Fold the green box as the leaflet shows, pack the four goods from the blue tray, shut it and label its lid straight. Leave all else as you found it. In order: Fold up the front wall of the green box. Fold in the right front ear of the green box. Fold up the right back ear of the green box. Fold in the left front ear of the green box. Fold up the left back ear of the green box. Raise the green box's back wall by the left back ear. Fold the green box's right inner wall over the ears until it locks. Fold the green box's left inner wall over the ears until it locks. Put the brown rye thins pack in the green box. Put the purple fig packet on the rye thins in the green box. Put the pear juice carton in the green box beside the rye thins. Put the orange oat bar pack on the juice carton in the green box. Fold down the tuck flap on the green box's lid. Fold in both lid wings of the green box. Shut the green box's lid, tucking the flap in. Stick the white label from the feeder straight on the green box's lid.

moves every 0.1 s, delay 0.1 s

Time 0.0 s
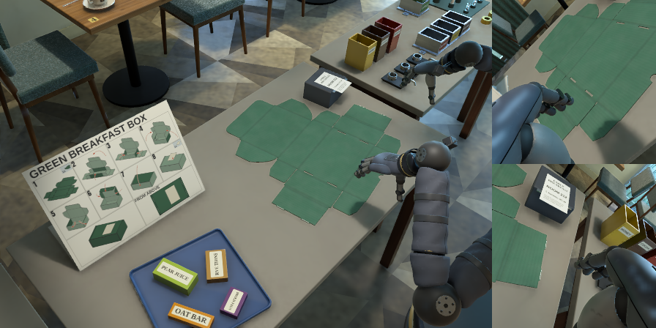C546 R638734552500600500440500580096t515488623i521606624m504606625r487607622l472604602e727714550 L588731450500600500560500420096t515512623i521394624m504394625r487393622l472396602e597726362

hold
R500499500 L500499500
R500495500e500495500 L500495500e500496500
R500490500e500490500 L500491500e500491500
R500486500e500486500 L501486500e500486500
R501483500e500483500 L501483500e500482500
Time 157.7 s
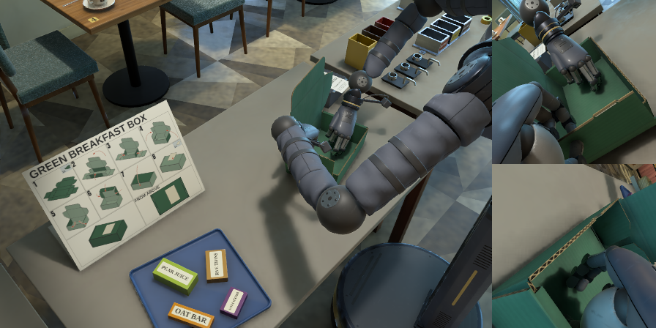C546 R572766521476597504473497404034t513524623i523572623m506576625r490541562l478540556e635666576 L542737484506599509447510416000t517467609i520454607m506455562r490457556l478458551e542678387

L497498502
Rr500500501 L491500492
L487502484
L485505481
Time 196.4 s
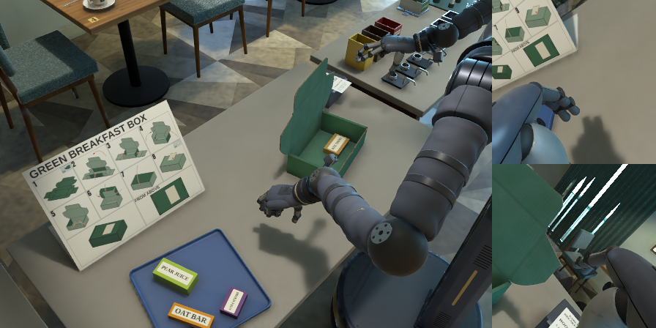C546 R599713558453588508413452514096t516488623i524605624m507606625r490540566l479539560e711648577 L519746434500600501589500455063t515492624i524414625m506414625r490460566l478460560e559662354

L474503455500499500500
R500500500 L474503455500499500500
L474504455500498500500
L473503455
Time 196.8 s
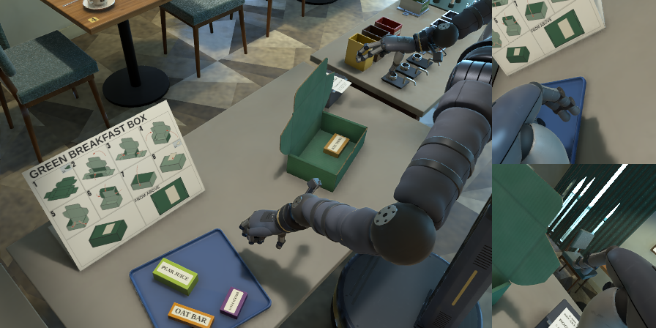C546 R599713558453588508413452514096t516488623i524605624m507606625r490540566l479539560e711648577 L507748415501600501590500457063t515492624i524414625m506414625r490460566l478460560e556647350

L474503455500498500500
L474503455
L474503455
L476503459499499501500
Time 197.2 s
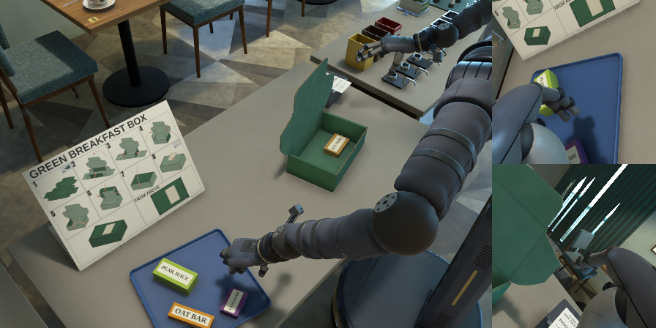C546 R599713558453588508413452514096t516488623i524605624m507606625r490540566l479539560e711648577 L496749395501600501591500459063t515492624i524414625m506414625r490460566l478460560e555640350

L480503465499498501500
L487502478
hold
L500500500500500500500
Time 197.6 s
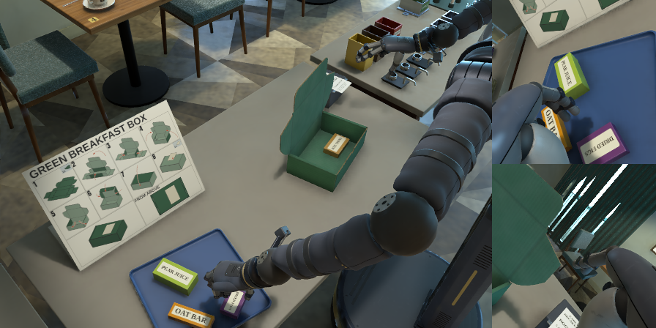C546 R599713558453588509413452514096t516488623i524605624m507606625r490540566l479539560e711648577 L488750383500600501592500461063t515492624i524414625m506414625r490460566l478460560e555640350

hold
hold
hold
hold
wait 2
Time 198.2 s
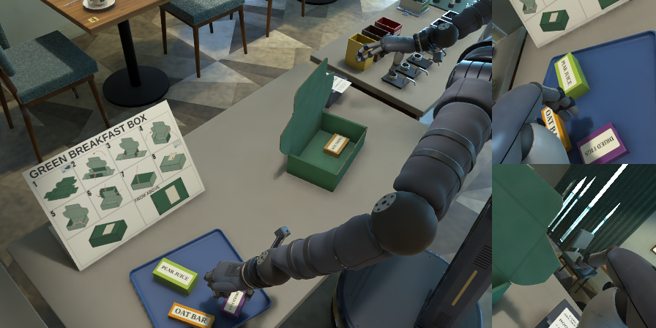C546 R599713558453588508413452514096t516488623i524605624m507606625r490540566l479539560e711648577 L488750383500600501592500461063t515492624i524414625m506414625r490460566l478460560e555640350

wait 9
L500515499
L500529499500499500500t500496500i500504500m500504500
L500533501t500495500i500505500m500505500
L499529500t500495500i500505500m500505500
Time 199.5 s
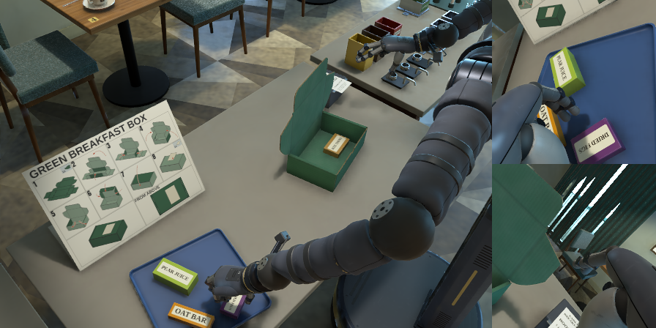C546 R599713558453588508413452514096t516488623i524605624m507606625r490540566l479539560e711648577 L489756383500600501592500461062t515492624i524415625m506415625r490460566l478460560e555646351

L500519500t500495500i500505500m500505500
L500509500t500496500i500505500m500505500
Lt500496500i500505500m500505500
Lt500496500i500505500m500505500
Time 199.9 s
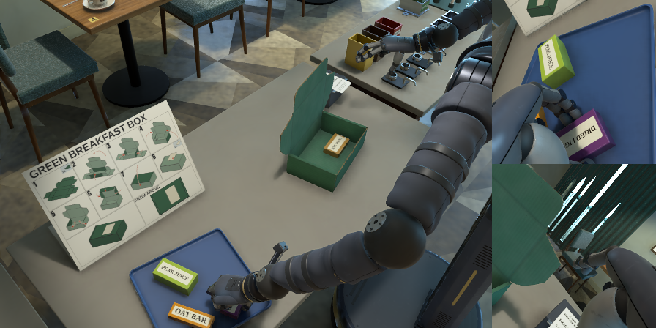C546 R599713558453588508413452514096t516488623i524605624m507606625r490540566l479539560e711648577 L488765383500600501592500461049t515485624i524422625m506422626r490460566l478460560e556655353

L500500500t500496500i500505500m500505500
Lt501500500i500501500m500501500
Lt501495499i500501499m500502499r500500499l501500499
Lt501490498i499503499m500503498r500500497l501500498
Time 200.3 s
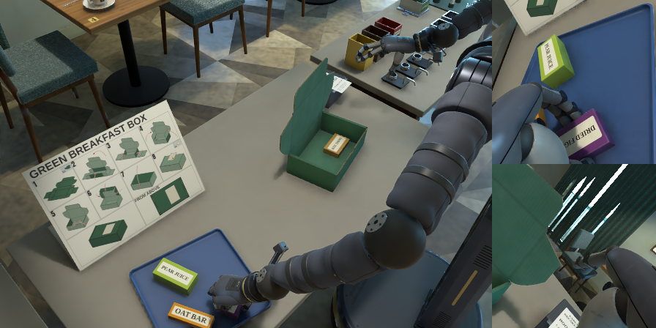C546 R599713558453588508413452514096t516488623i524605624m507606625r490540566l479539560e711648577 L488765383500600501592500461045t515485624i524425626m506425626r490460566l478460560e556655353

Lt500487498i499505499m500505498l501500497
Lt500489499r500500497
Lt500489499i500506500m500506499r500500497l500500498
Lr500500497l500500498
Lr500500497l500500498
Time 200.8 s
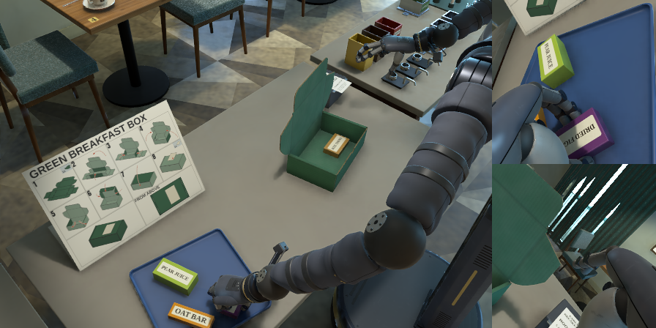C546 R599713558453588508413452514096t516488623i524605624m507606625r490540566l479539560e711648577 L488765383500600501592500461043t515483624i524425625m506425625r490460562l479460556e556655353

hold
Li499506499r500499497l500499498
hold
L500493500
L500479500r499499499l500499498
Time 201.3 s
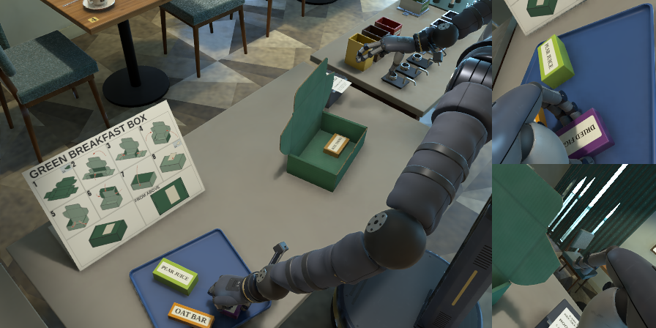C546 R599713558453588508413452514096t516488623i524605624m507606625r490540566l479539560e711648577 L488765383500600501592500461042t515483624i524426626m506426625r491460558l479459553e556655353

L501465501
L504458505
L510461515r500499499
L517475530500502499500
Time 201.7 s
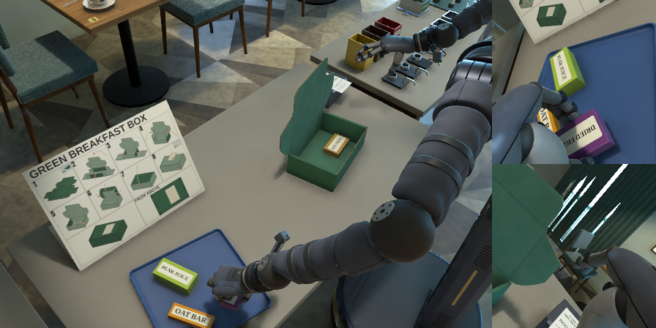C546 R599713558453588509413452514096t516488623i524605624m507606625r490540566l479539560e711648577 L489755383500600500592500462043t515483624i524426626m506426625r490459557l478459552e555642350

L523489541
L525496543501501500500
L525498543500502500500
L525498543500502500500
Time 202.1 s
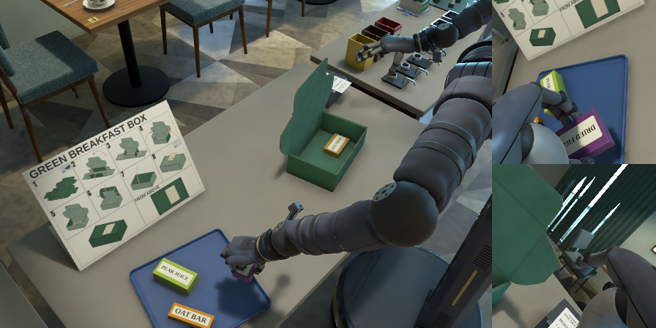C546 R599713558453588508413452514096t516488623i524605624m507606625r490540566l479539560e711648577 L496746396500600500592500460042t515483624i524426626m506426625r490458556l478458551e554636350

L526497544500502500500
L526497544501502500500
L525498544
L525499543500502500500e506534506
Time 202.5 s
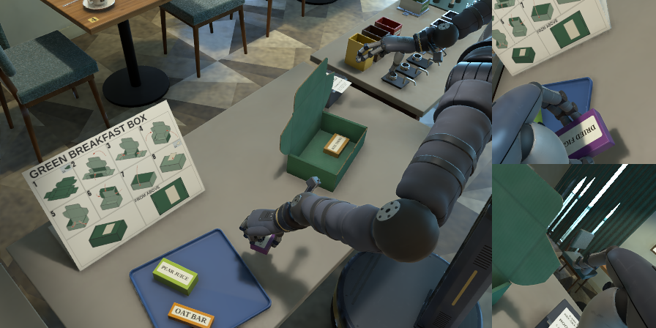C546 R599713558453588509413452514096t516488623i524605624m507606625r490540566l479539560e711648577 L509744418500600501590500457042t515483624i524426626m506426625r490458556l478459551e557645350

L525498543
L525497544500502500500
L526498544
L525498544501502500500
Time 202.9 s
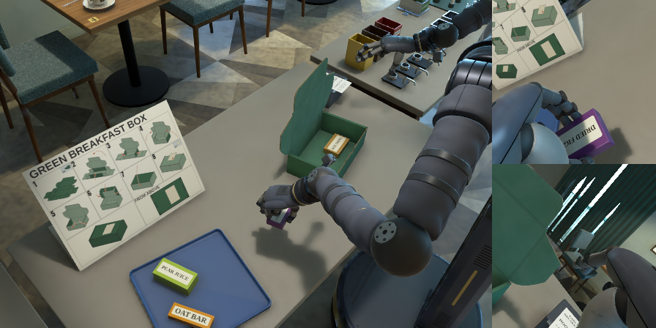C546 R599713558453588509413452514096t516488623i524605624m507606625r490540566l479539560e711648576 L520744436500600500589500455043t515483624i524426626m506426625r490458556l478459551e560661353

L525498544
L525497543500501500500
L525497543500502500500e504537533
L526498544e504535536
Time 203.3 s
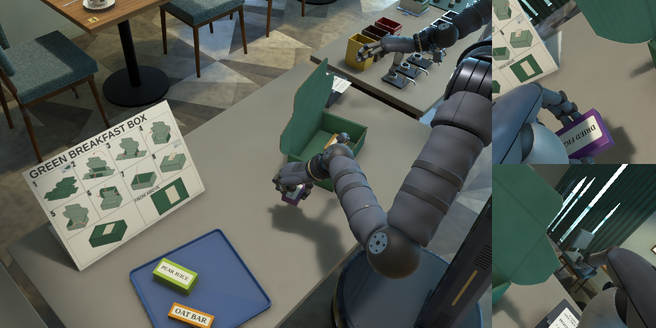C546 R599713558453588508413452514096t516488623i524605624m507606625r490540566l479539560e711648576 L529743453500600501588500453043t515483624i524426626m506426625r490458556l478458551e563680364

L525498544500502500500e506534539
L525498544e507531541
L525498543500501500500
L525497543500502500500
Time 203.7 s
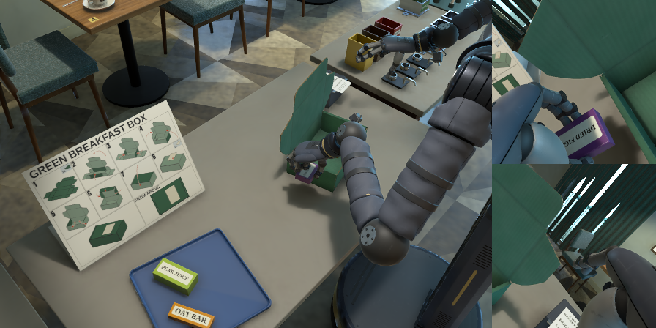C546 R599713558453588509413452514096t516488623i524605624m507606625r490540566l479539560e711648576 L542742474500600500587500451043t515483624i524426626m506426625r490458556l478458551e566694380

L525497543
L525498544501502500500
L526498544e509514545
L526498543500501500500
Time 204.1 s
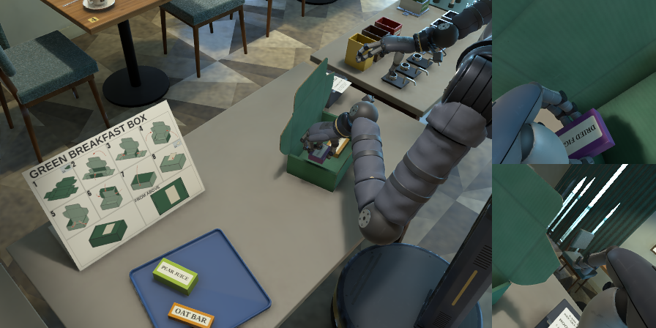C546 R599713558453588509413452514096t516488623i524605624m507606625r490540566l479539560e711648576 L551741491500600500586500449043t515483624i524426626m506426625r490458556l478459551e570704399

L525499543500501500500
L526501543e509505545
L525501541500501500500e506501542
L522502536e508499537
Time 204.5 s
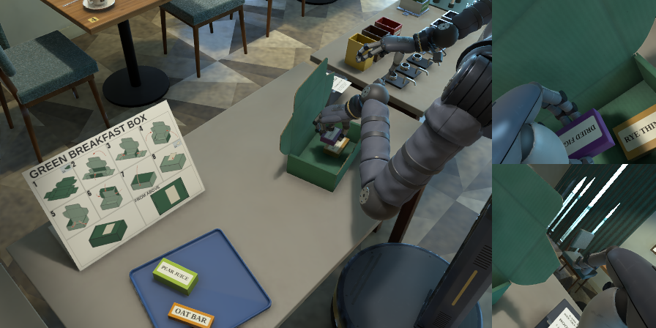C546 R599713558453588508413452514096t516488623i524605624m507606625r490540566l479539560e711648576 L564741512500600500585500447043t515483624i524426626m506426625r490458556l478458551e575708419

L517502527
L509501513
hold
hold
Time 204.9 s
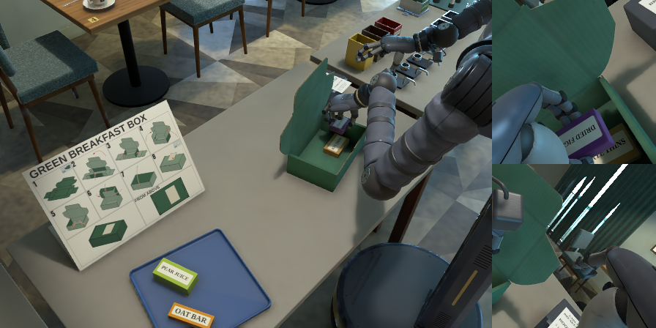C546 R599713559453588508413452514096t516488623i524605624m507606625r490540566l479539560e711648576 L571742524500600500585500447043t515483624i524426626m506426625r490458556l478459551e578708431

hold
hold
hold
L500500500
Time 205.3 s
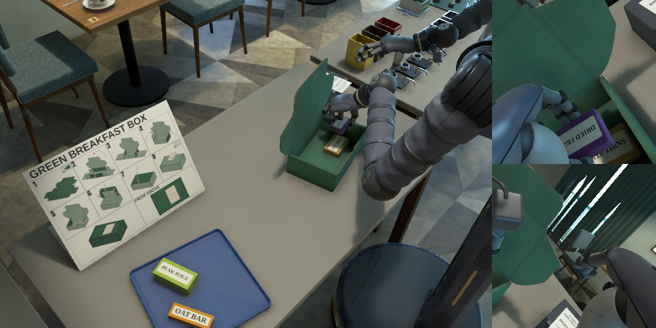C546 R599713558453588508413452514096t516488623i524605624m507606625r490540566l479539560e711648576 L571742523500600500585500447043t515483624i524426626m506426625r490458556l478459551e578708431

hold
hold
hold
hold
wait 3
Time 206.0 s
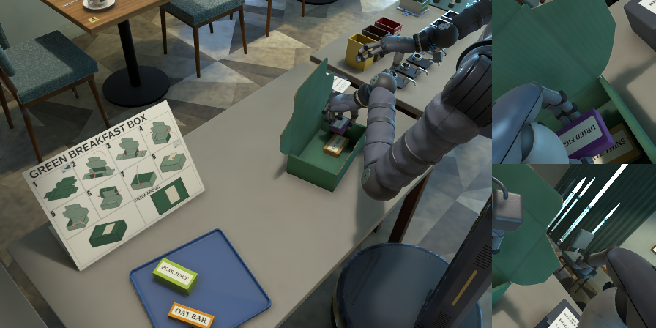C546 R599713558453588508413452514096t516488623i524605624m507606625r490540566l479539560e711648576 L571742523500600500585500447043t515483624i524426626m506426625r490458556l478458551e578708431

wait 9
L499512500
L499524500500499500500
L499531499
L500531500
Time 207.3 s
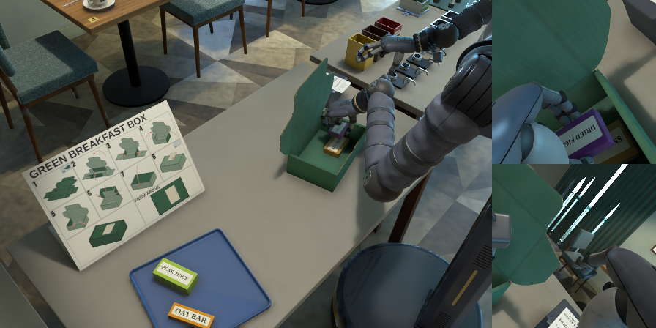C546 R599713558453588508413452514096t516488623i524605624m507606625r490540566l479539560e711648576 L571749523500600500585500448043t515483624i524426626m506426625r490458556l478459551e579708430

L500526500
L500520500t501491499i500504499m500504499r500499499
L500513499t500497500i500501500m500501500r500499500e498500499
L500508500t500501500i500499500m500499500r500501500
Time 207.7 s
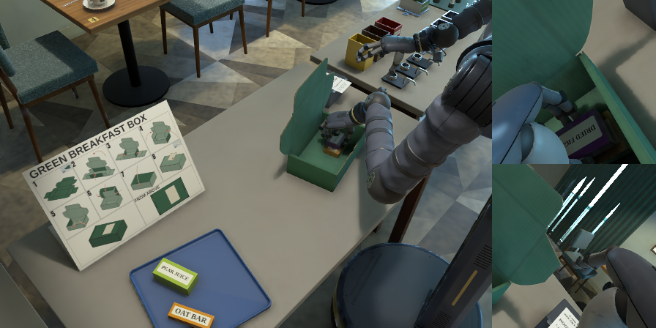C546 R599713558453588508413452514096t516488623i524605624m507606625r490540566l479539560e711648576 L571758523500600500585500448043t515483624i524426626m506426625r490458556l478458551e581709429

Lt500502500i500498500m500498500r500501500
Lt500503500i500496500m500496500
Lt500504500i500495500m500495500
Lt500506500i500492500m500493500r500501502l500500503
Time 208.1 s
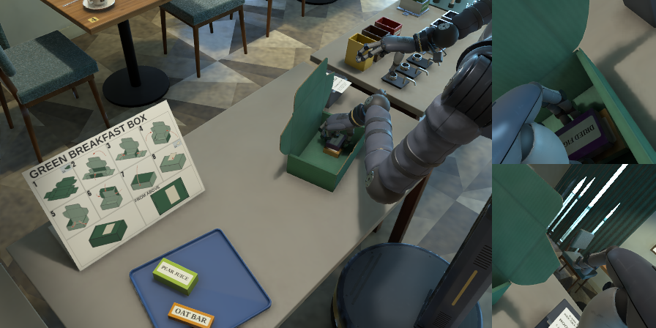C546 R599713558453588508413452514096t516488623i524605624m507606625r490540566l479539560e711648576 L571760523500600500585500448049t515486624i524423626m506422625r490458556l478458551e580709429

Lt500504500i500494500r500501506l500501503
Lt500502500r500501505l501502506
hold
Lr500500502l500500503
